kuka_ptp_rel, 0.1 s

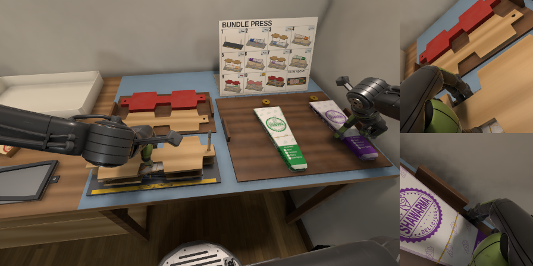R joints 110 82 -125 91 57 -85 109, 393 -616 23, 0 1 -100, -7 -100 -1, 86, tips 15 -3 125, 23 98 126, 6 98 126, -10 40 66, -22 39 59. L joints 113 31 -117 134 55 -73 108, 395 74 79, 1 -1 -100, -100 7 -1, 40, tips 15 -17 124, 24 -71 126, 7 -72 125, -10 -42 56, -22 -42 51. Torso joints 309. Base. Head -10 49. Camera 98 -16 494, 64 -12 -76, -18 -98 0

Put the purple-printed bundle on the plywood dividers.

R: GRIP(86.7)
R: SET_thumb({thumb_x -0.2, thumb_y 2.3, thumb_z 0.1})
R: SET_index({index_x 0.1, index_y -1.2, index_z -0.4})
R: SET_middle({middle_x 0.0, middle_y -2.3, middle_z 0.0})
L: PTP_REL {A1 -0.03, A2 0.03, A3 -0.03, A4 0.01, A5 -0.06, A6 0.01, A7 0.00}
L: GRIP(25.4)
L: SET_thumb({thumb_x -0.7, thumb_y 7.9, thumb_z 3.5})
L: SET_index({index_x 0.5, index_y -4.1, index_z 1.2})
L: SET_middle({middle_x 0.0, middle_y -3.4, middle_z 1.2})
